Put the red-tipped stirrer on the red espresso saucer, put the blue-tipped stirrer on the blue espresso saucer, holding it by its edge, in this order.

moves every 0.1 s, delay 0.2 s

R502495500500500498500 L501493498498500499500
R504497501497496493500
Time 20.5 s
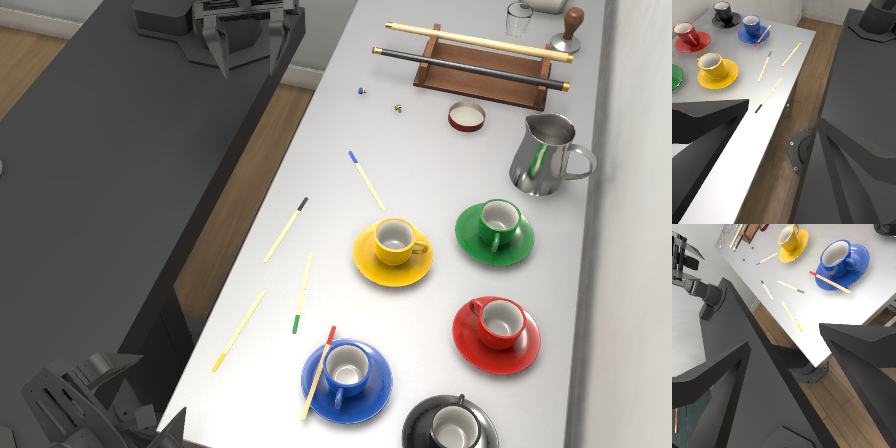C553 R457660320531560573567541438066 L469661442508560421401514501066

R508501502493490486496
R513506504488480476500
R517510506484472468493
R521512506481466462500
R523513506479464459492
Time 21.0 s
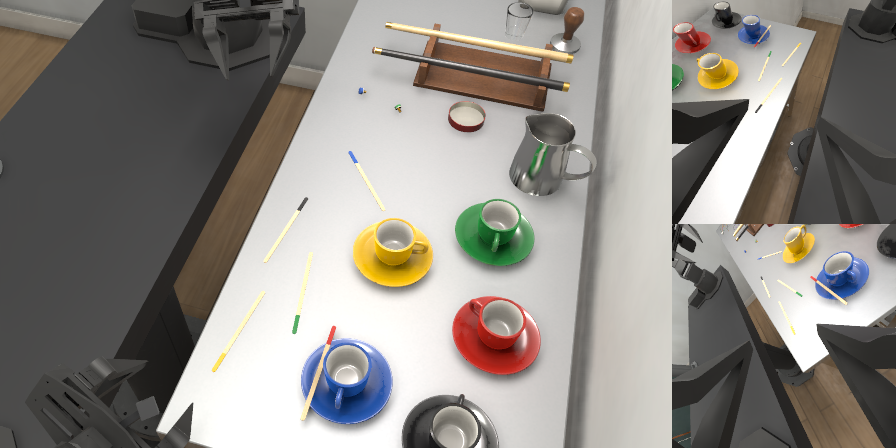C553 R459662321531561573580524446055 L469661442508560421401514501066

R524513505479463459500
R524512505479462459491
R525512504480461459500
R525512504480461459493
R525512505480460459500
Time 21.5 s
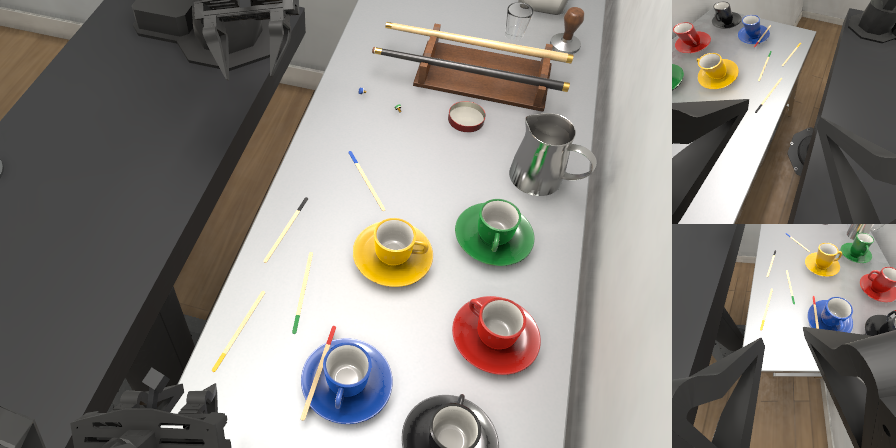C553 R466670323528565570593464496038 L469661442508560421401514501066

R525512506481460459494
R524512507481459459500
R524512507481459460497
R524512507481459460500
R524512508482458461500
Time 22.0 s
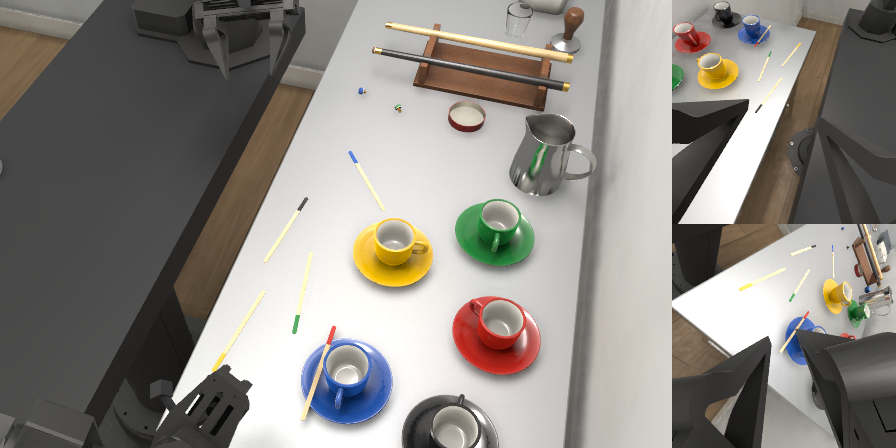C553 R474677325526568568545429554022 L469661442508560421401514501066

R524512508482458461500
R525512507482458461500
R525512507483457461500
R524511507483457462500
R523510506484459464500
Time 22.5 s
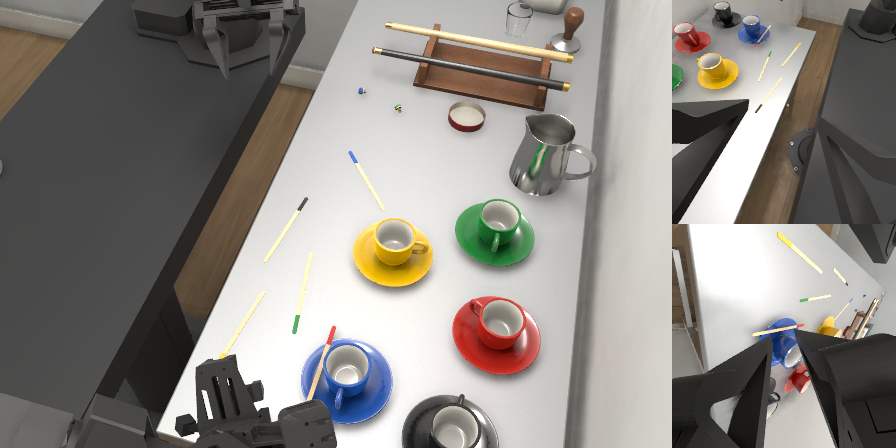C553 R482685327523572565466443575022 L469661442508560421401514501066

R521509506485462467500
R520507506487466471500
R518505505489470474500
R516502505491476479500
R514500504493481483500
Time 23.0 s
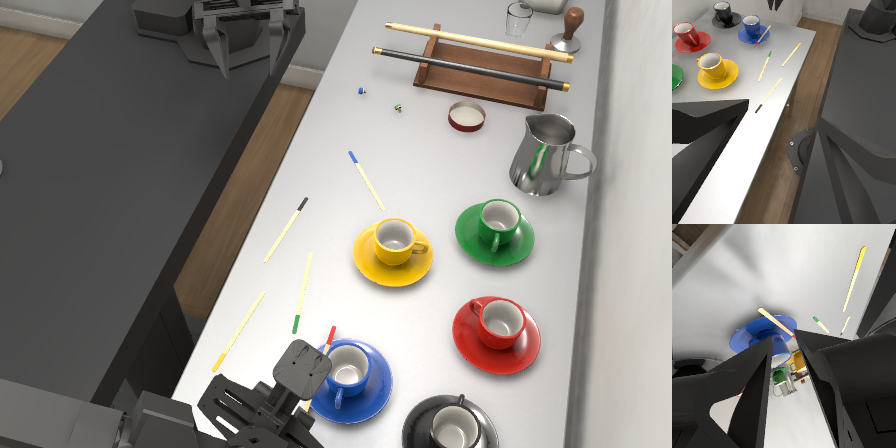C553 R489691329521575562413485547022 L469661442508560421401514501066

R511498503496487488500
hold
R506494501499497495500
hold
hold
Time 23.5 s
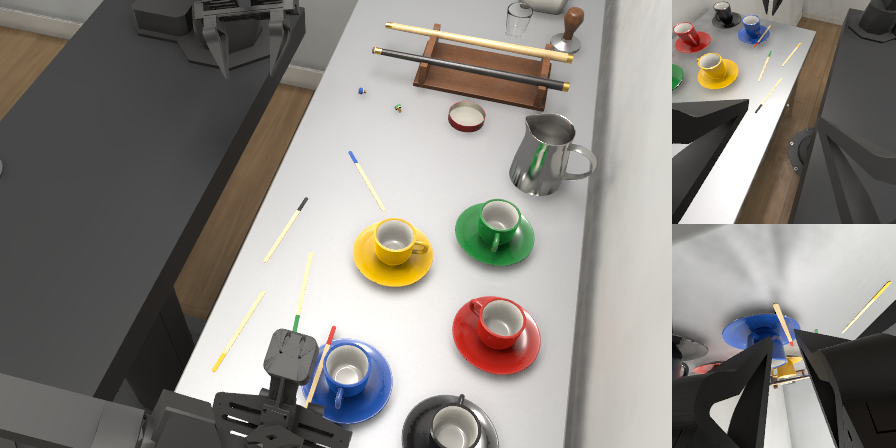C553 R492694330520576561404503528022 L469661442508560421401514501066

R504496503
R504502506500500498497
R503508508
R502513509
R502515507
R502514504
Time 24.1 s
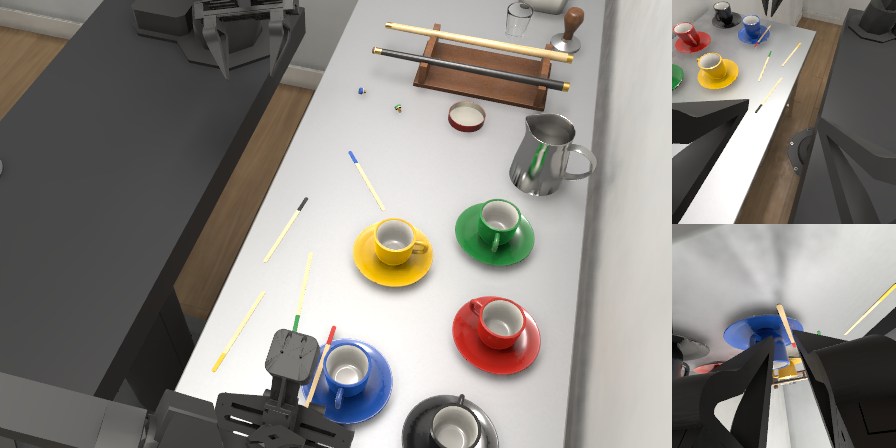C553 R492696331521577561404504528019 L469661442508560421401514501066

R502511503
R502508502501500499497
R501504503501500499497
hold
R501497502500500499500
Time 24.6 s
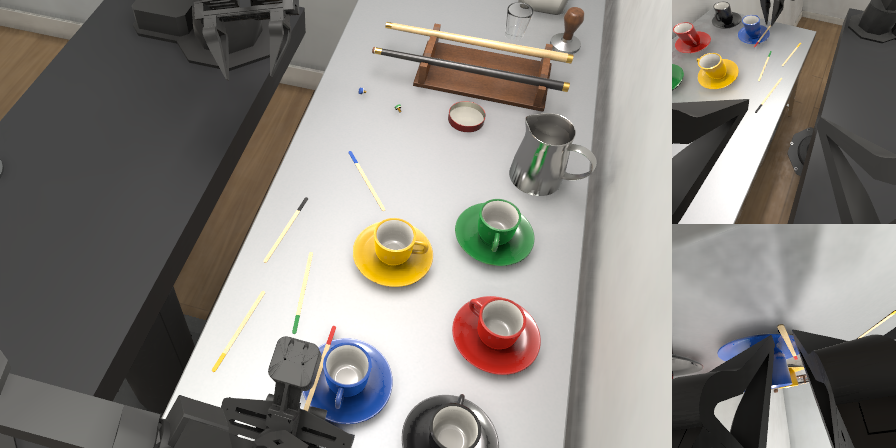C553 R493702332521576561404504528016 L469661442508560421401514501066

R502496502500500499484
hold
R502496502
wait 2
R499482507500500498500
R498468513500501497500
R498451522500507497500
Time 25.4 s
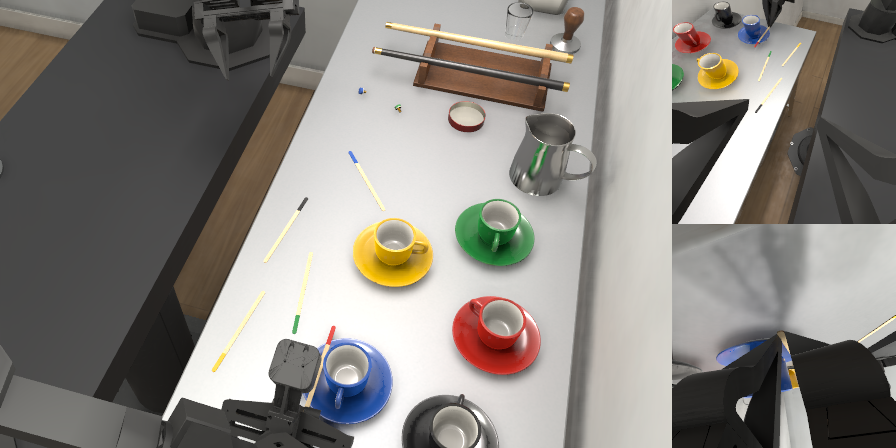C553 R492703332521576561404504528005 L469661442508560421401514501066

R503438528501515496500
R516436529502526495500
R529441526502536494500
R540458519502542495500
R547473513501543496500
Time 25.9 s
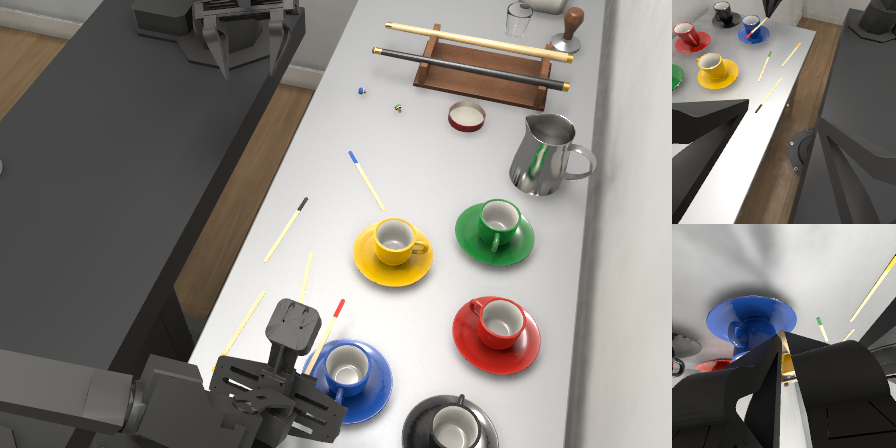C553 R493691339529576557410502543005 L469661442508560421401514501066

R550481510501539496500
R550487509501535496500
R548490509500531496500
R547491510500529495500
R550494511499528496500
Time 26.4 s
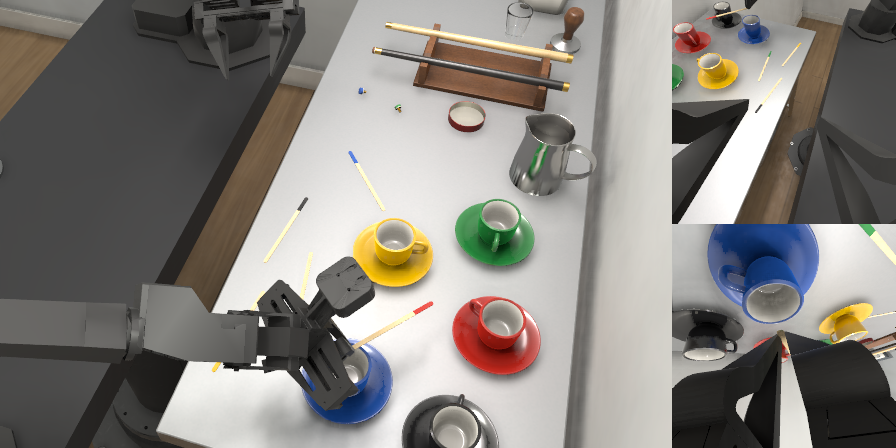C553 R508684344555577533450499586005 L469661442508560421401514501066

R553498512499528496500
R554503514498527496500
R551507515498524496500
R544510515498518496500
R536509513499513496500
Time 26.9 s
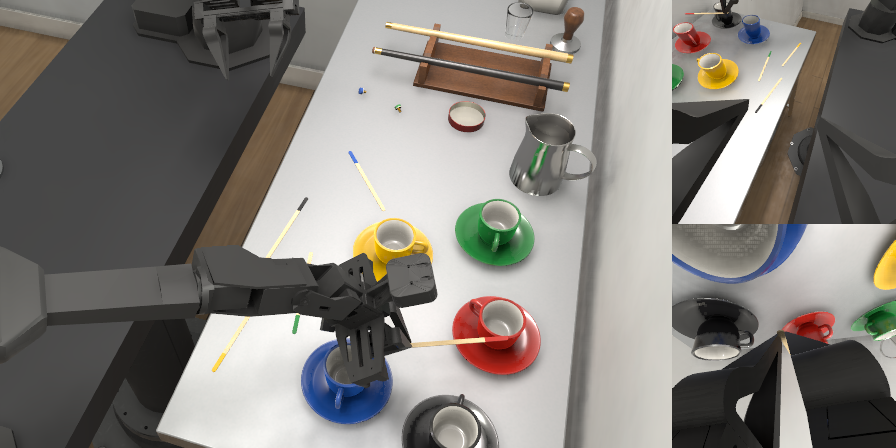C553 R526687348564577507492498600005 L469661442508560421401514501066

R527507510
R520503507501504497500
R513497505501502497500
R509491504
hold
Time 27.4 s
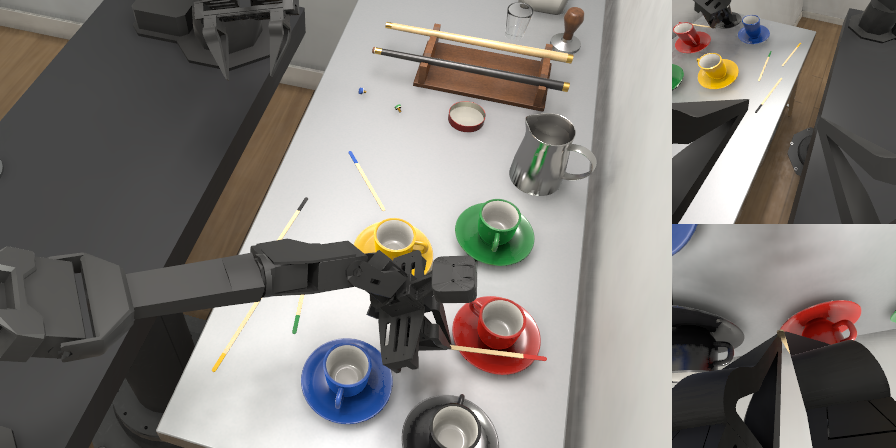C553 R539697352564576493510500599005 L469661442508560421401514501066

hold
R507490505
R509495506
R508499506
R507500506
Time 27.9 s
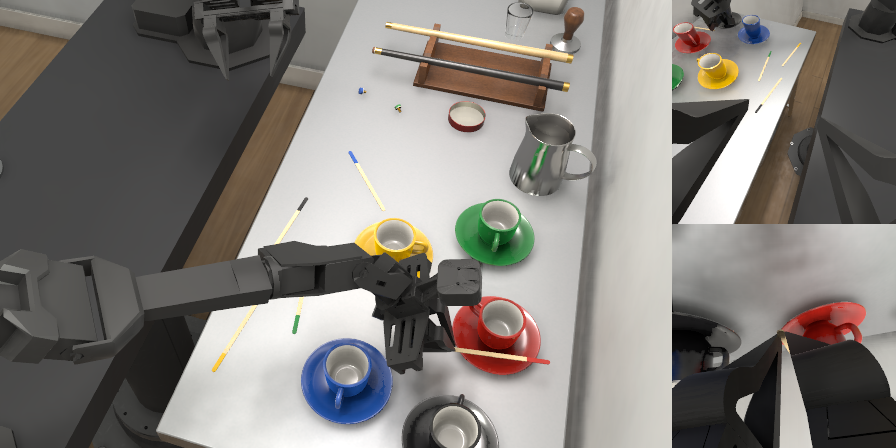C553 R540698352564576493511500599005 L469661442508560421401514501066

R505499505
R504498504501499497500
R502496503
R501495503500500498500
hold
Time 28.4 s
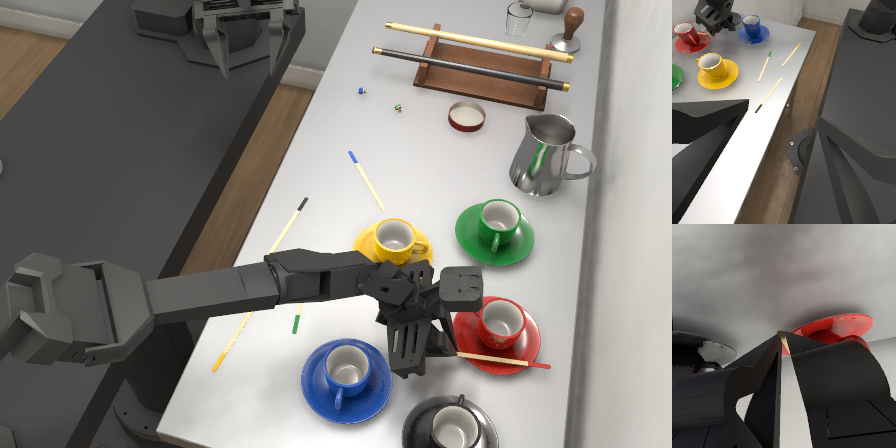C553 R541702352565576493511500599005 L469661442508560421401514501066

hold
R502491503501500498511
hold
hold
hold
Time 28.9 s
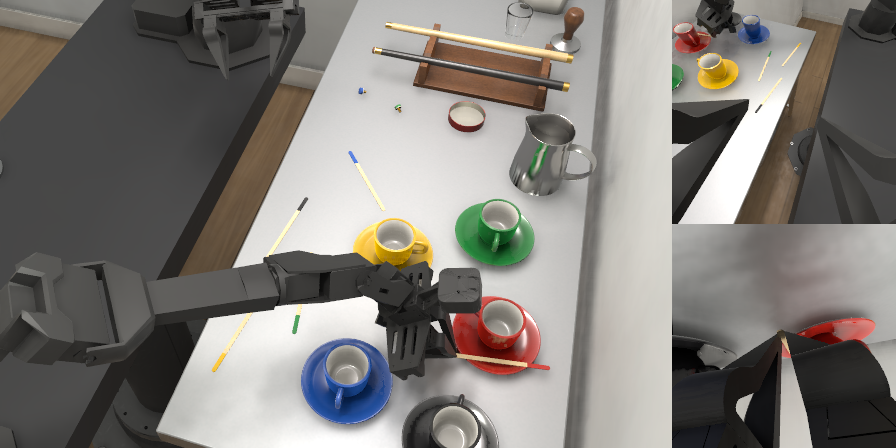C553 R541703352565576492512500599013 L469661442508560421401514501066

R502488503
R501472504501499497500
R499453504501499496500
R495436504
R491420503
R481415499
R470420493502499495514
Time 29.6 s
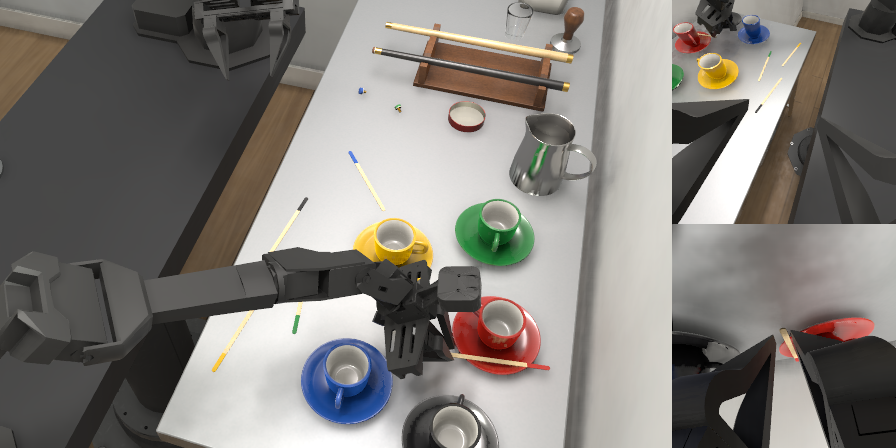C553 R540700352563577492512501599016 L469661442508560421401514501066

R460428481502500495500
R452437471502501495520
R446449465
R443459460502501496513
R442470459501500496500
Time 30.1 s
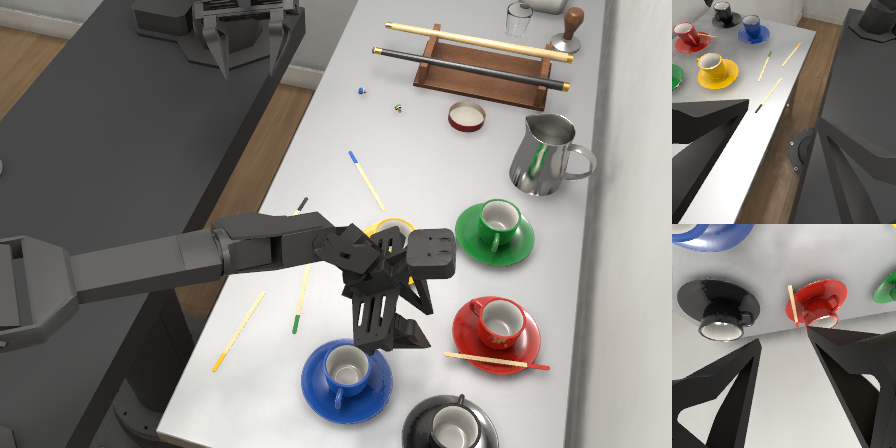C553 R528678348565576493511500599049 L469661442508560421401514501066

R441477460500500497504
R440483460
R440486460
R442488460
R446491461
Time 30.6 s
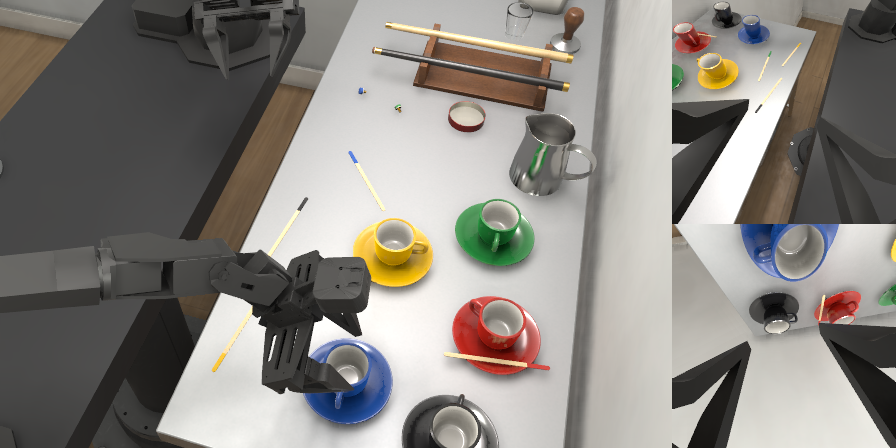C553 R505672333565576492512500599066 L469661442508560421401514501066

R453493466
R462494473
R475494482
R487493491
hold
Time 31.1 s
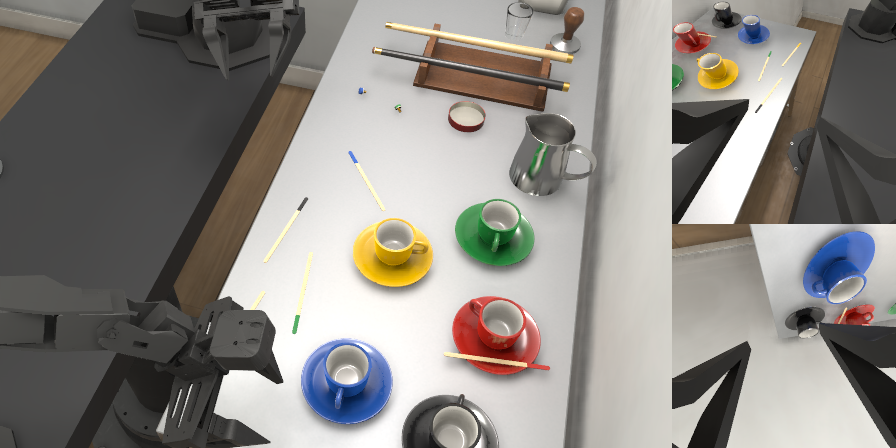C553 R484672318565575492512500599066 L469661442508560421401514501066

hold
L506497499500505492500
L513503500502512484493
L521511501506521474500
L528516502508527466488
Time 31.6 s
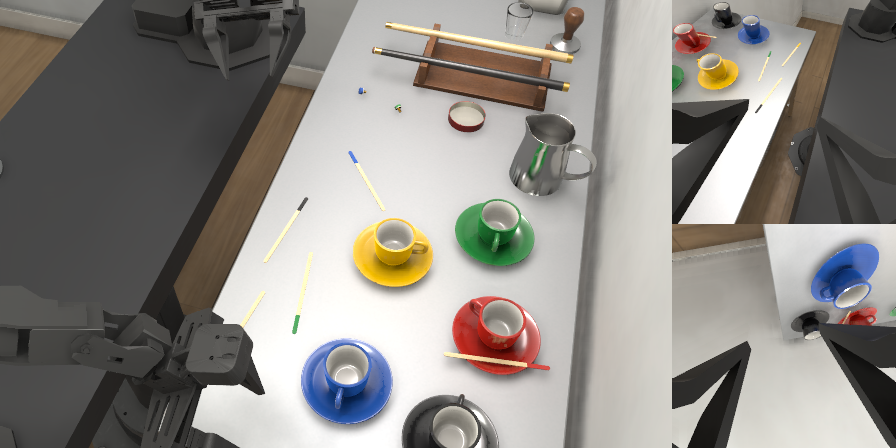C553 R480672316565575492512500599066 L469661442508560421401516503066

L531519502510532460500
L534519501510534457488
L536520501511535456500
L538521501511536455491
L538522502512536455500
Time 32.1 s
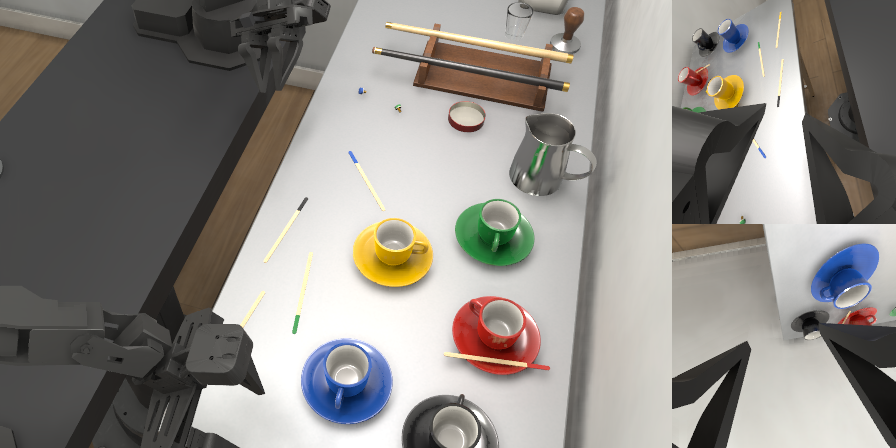C553 R480672316565575492512500599066 L478670444507568427429555544035

L537523503512536455496
L535523504512536455500
L534523503512536456500
L533522503511534457500
L531522504511532460500
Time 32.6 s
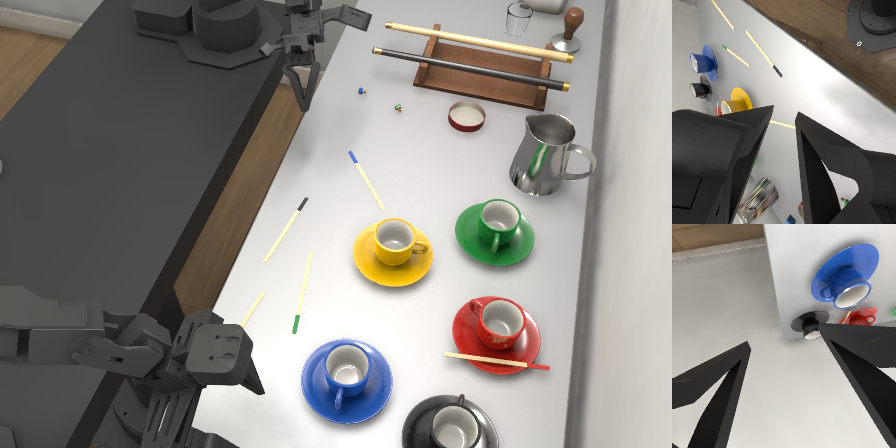C553 R480672316565575492512500599066 L491682446515574435505565575022

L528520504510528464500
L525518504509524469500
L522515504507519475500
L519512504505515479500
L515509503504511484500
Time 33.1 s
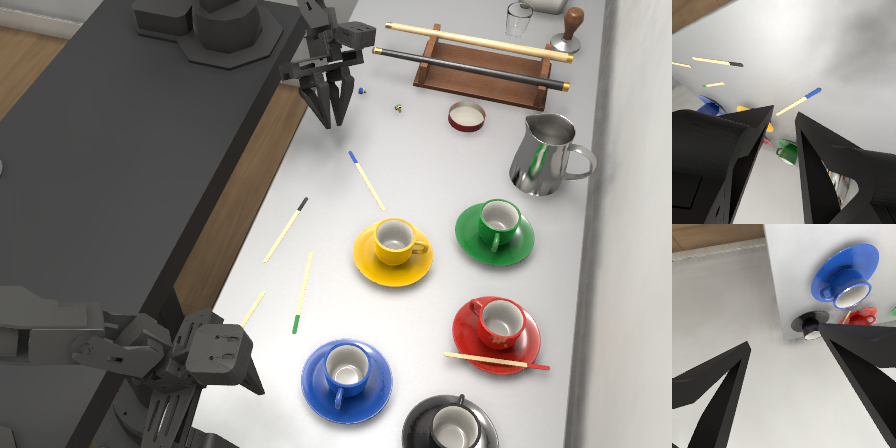C553 R480672316565575492512500599066 L502692447526573437570530564022

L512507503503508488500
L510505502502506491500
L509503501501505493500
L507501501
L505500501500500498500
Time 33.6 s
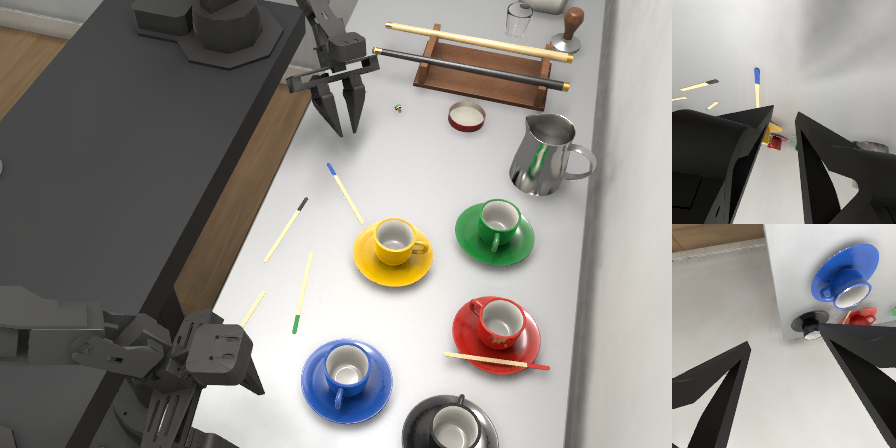C553 R480672316565575492512500599066 L507696448531571437587506549022

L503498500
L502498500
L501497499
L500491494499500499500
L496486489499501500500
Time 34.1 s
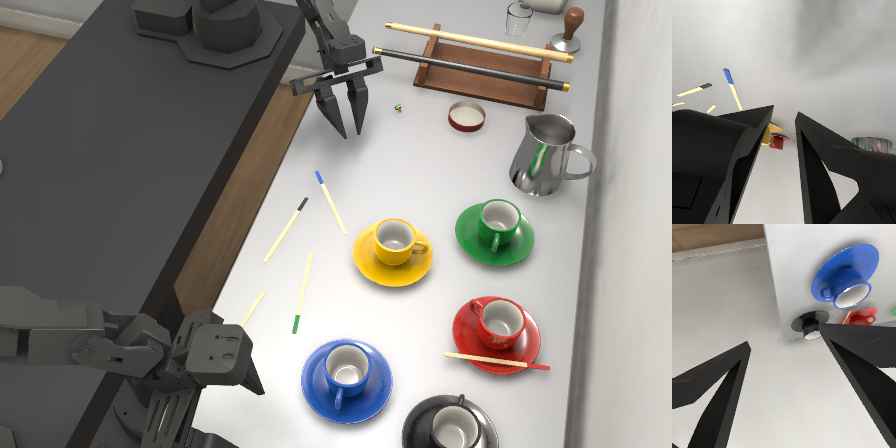C553 R480672316565575492512500599066 L509697449532571437588503547022

L490482481500504500500
L484479475501506499500
L479482471503507499500
L475487470504507499500
L476491469504507498500
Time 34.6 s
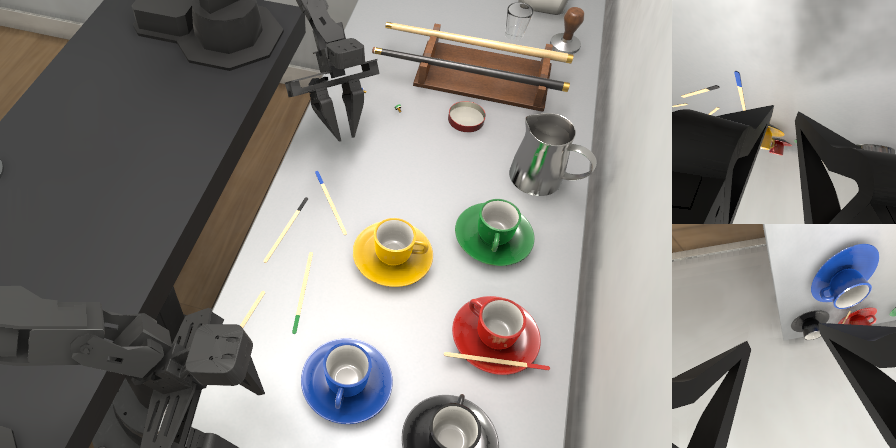C553 R480672316565575492512500599066 L505697446529573438587506548022

L478495470504506498500
L483498474503505498500
L488498478501504498500
L494497484500503498500
L498494489499502499500
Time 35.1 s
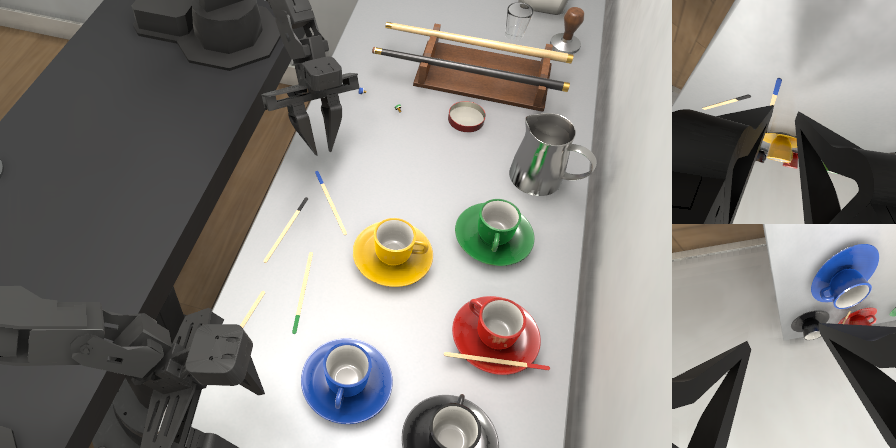C553 R480672316565575492512500599066 L495697436523578442590506544022

hold
hold
L503496491498501498500
L505500489497501497497
L505506489498500497500
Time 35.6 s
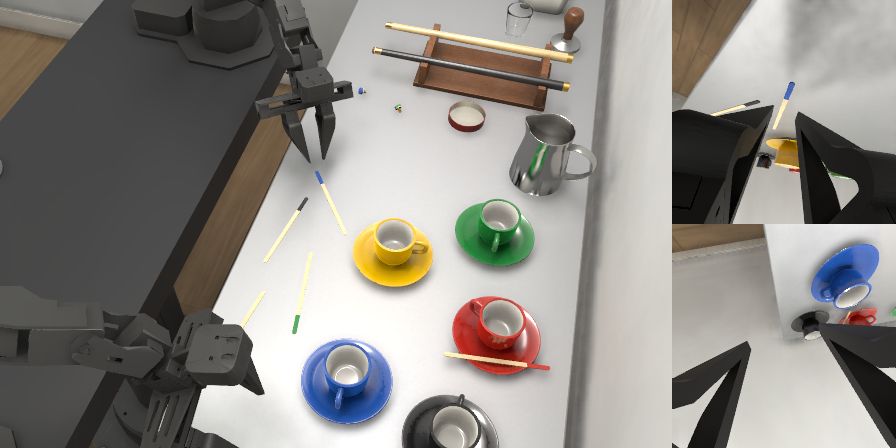C553 R480672316565575492512500599066 L493698434522580443591505542022

L504509491498500498497
L501511493
L499511496499500499500
L499510498
L498508499
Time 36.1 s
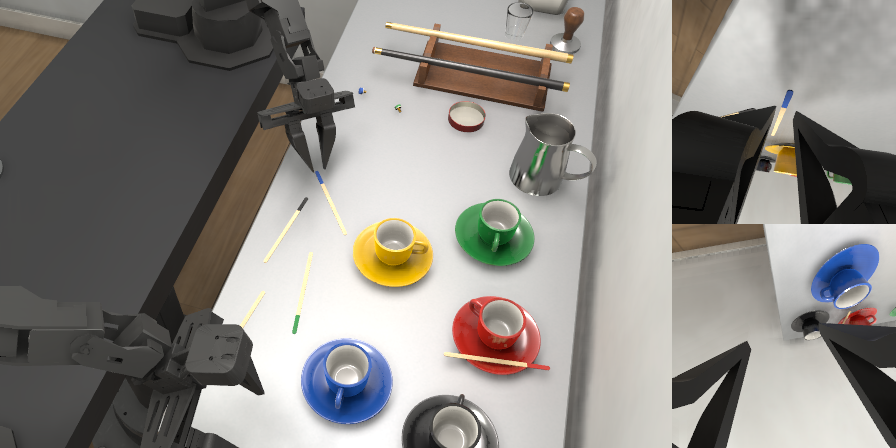C553 R480672316565575492512500599066 L494702432523579443591503541018

hold
L499501498499500500500
L499501499499500500482
hold
L501501500
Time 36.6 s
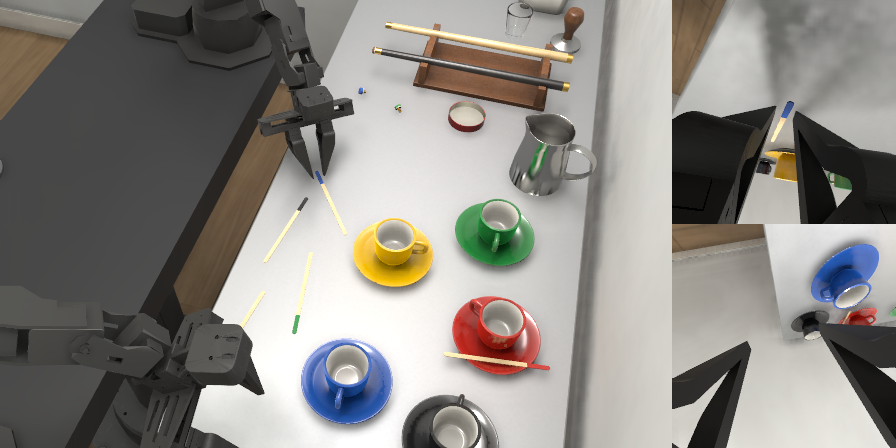C553 R480672316565575492512500599066 L494705432523579443591503541018

hold
hold
hold
R502493509506505501500 L501496496499502499500
R503496520512511506490 L499491489498505498500
R504499535519519512500 L497485483498509499500
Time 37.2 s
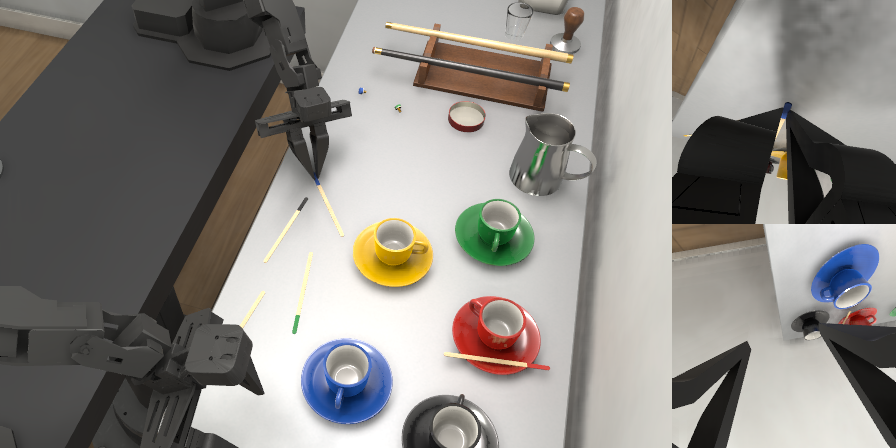C553 R480672316565575492512500599066 L493705431523578442591504541005

R503502546525524516483 L496479475497513499500
R501502552529527519500 L494473469497518499500
R500500554531529521488 L492470465497521499500
R500499555531530522500 L489469463497522500500
R501499556532531522492 L488469463497522499500
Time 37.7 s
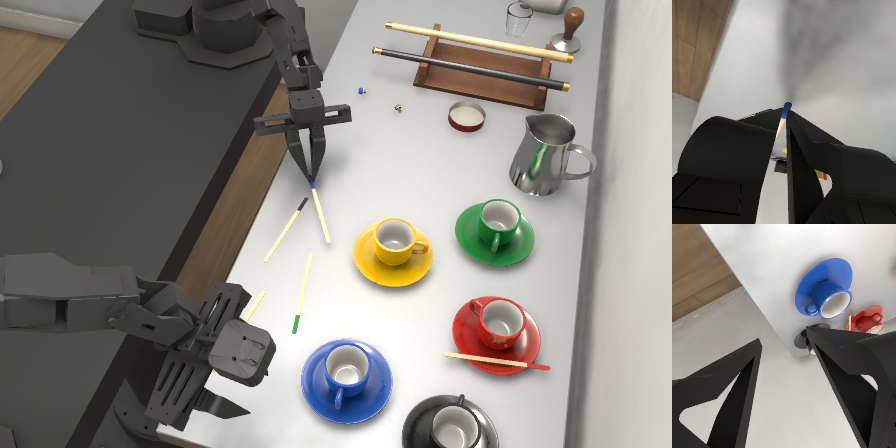C553 R480675328549587498539481590043 L491702427515578440596502527005

R502499556532531522500 L488470466498518500500
R503499556532531521500 L488472468498513500500
R503499557532530521500 L488475470498509500500
R503500557532530520500 L489478471
R502502554530528520500 L491481473
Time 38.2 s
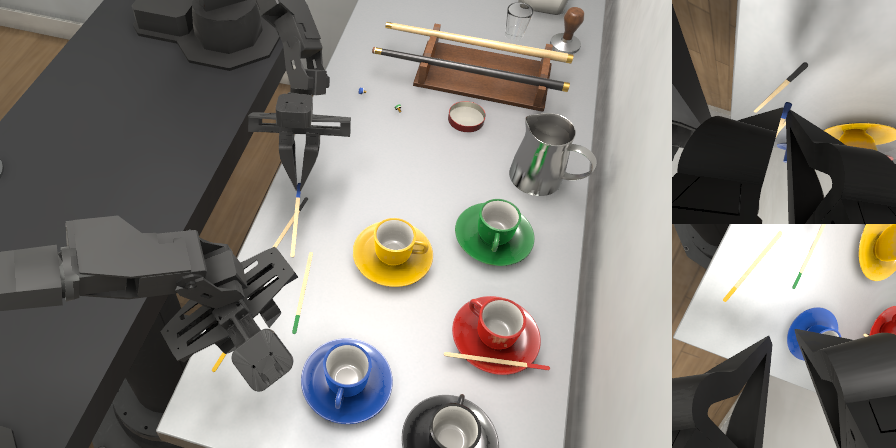C553 R479678348522595521580470551023 L487694415498578438600503501005

R501503549527526519500 L493483476
R502502541523523516500 L494484478
R503500534520519512500 L495485481
R502500526516515509500 L495485483
R500501519512512507500 L496486486
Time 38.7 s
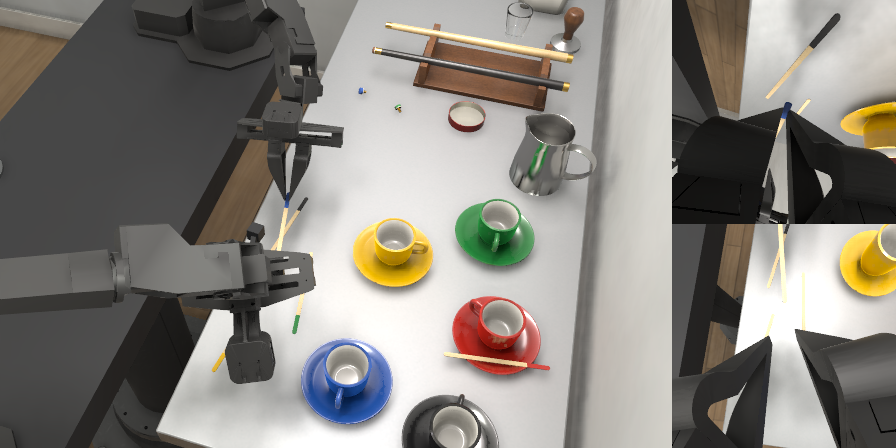C553 R478682367509586550599486506023 L483690407495578438600504497005

R499499513508508505500
hold
hold
hold
R502495506496499499497
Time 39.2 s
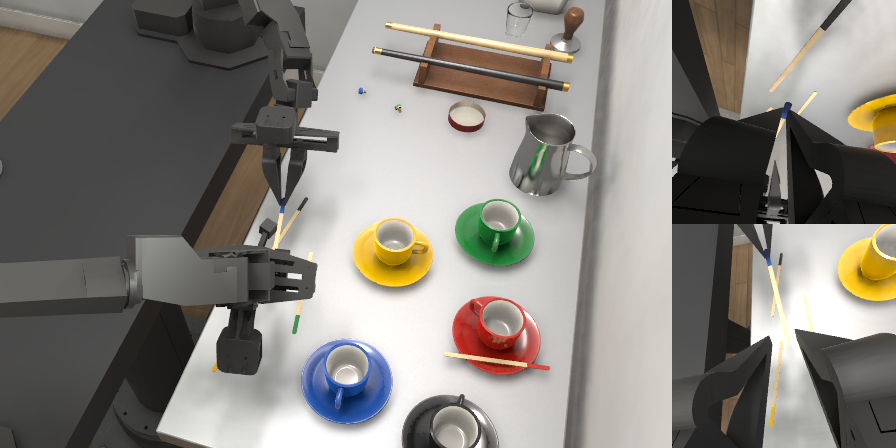C553 R479684374509579561599497490023 L482689404495578438600503496005

R504494509491497499496
R506494513488496499500
R506494514488495499500
R506497511491496498500
R506498508494498498500
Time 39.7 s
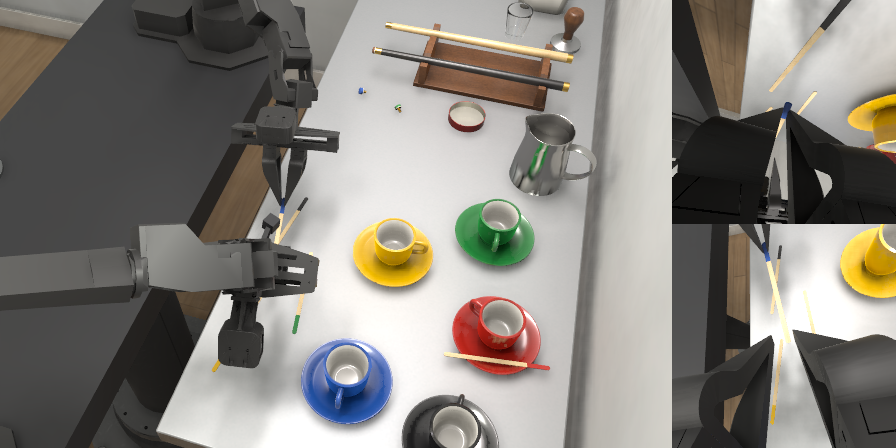C553 R479685375507583555600498491019 L482689404495578438600503496005

R506497505
R505495504500500498497
hold
R503491504501500498484
hold
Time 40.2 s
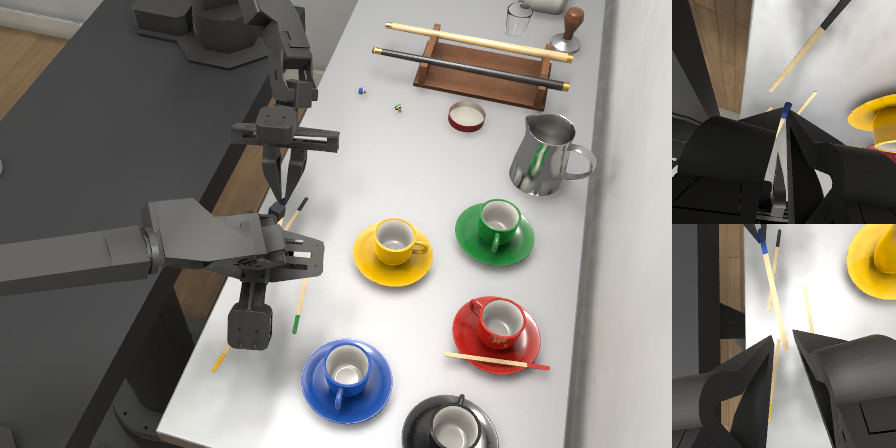C553 R480687377505588547600498494016 L482689404495578438600503496005

hold
hold
R503487500505501496519
R503484498509501495500
R502486496513502495500
R503489494515503495500
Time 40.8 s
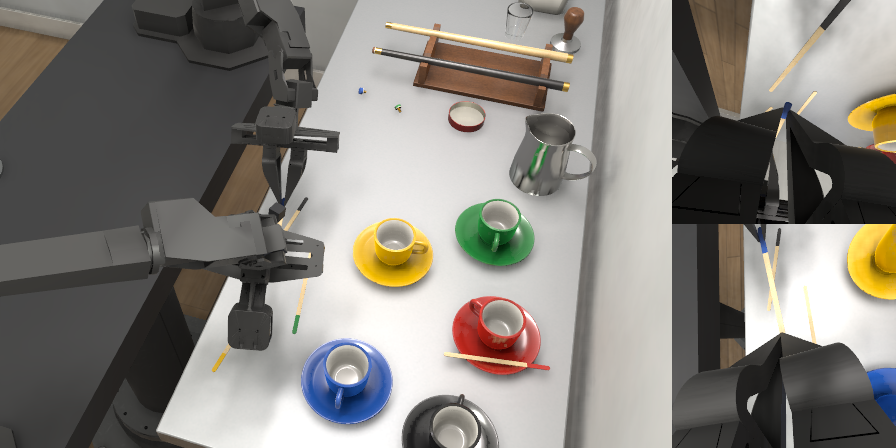C553 R480687377505588547600498494003 L482689404495578438600503496005

R503500495514504496500
R503509496512503498500
R502508498
R502506499505502500500
hold
